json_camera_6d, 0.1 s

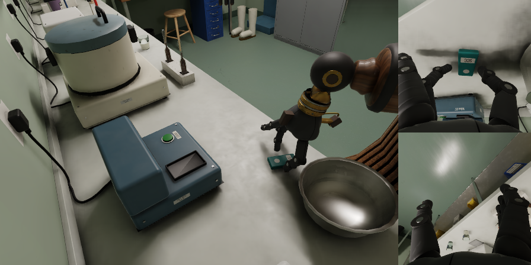R 125 -568 1013, 11 74 66, -24 67 -70, 126, tips 0 -75 145, 23 74 147, 0 74 147, -23 74 147. L 212 58 619, -19 75 63, 11 66 -75, 50, tips 0 35 145, 23 -99 132, 0 -33 147, -23 -99 132. Camera 501, -11 -74 -66
{"right": {"position": [0.125, -0.568, 1.013], "rotation": [0.964, 0.086, -0.252, -0.243, 0.667, -0.704], "gripper": 0.126, "thumb": [0.000, -0.075, 0.145], "index": [0.023, 0.074, 0.147], "middle": [0.000, 0.074, 0.147], "ring": [-0.023, 0.074, 0.147]}, "left": {"position": [0.212, 0.058, 0.619], "rotation": [0.977, 0.073, 0.202, 0.105, 0.657, -0.746], "gripper": 0.050, "thumb": [0.000, 0.035, 0.145], "index": [0.023, -0.099, 0.132], "middle": [0.000, -0.033, 0.147], "ring": [-0.023, -0.099, 0.132]}}

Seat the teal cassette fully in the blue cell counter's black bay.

{"right": {"position": [0.123, -0.567, 1.013], "rotation": [0.964, 0.085, -0.252, -0.243, 0.667, -0.704], "gripper": 0.126, "thumb": [0.000, -0.075, 0.145], "index": [0.023, 0.074, 0.147], "middle": [0.000, 0.074, 0.147], "ring": [-0.023, 0.074, 0.147]}, "left": {"position": [0.212, 0.063, 0.620], "rotation": [0.977, 0.074, 0.201, 0.104, 0.657, -0.747], "gripper": 0.050, "thumb": [0.000, 0.035, 0.145], "index": [0.023, -0.103, 0.128], "middle": [0.000, -0.033, 0.147], "ring": [-0.023, -0.103, 0.128]}}
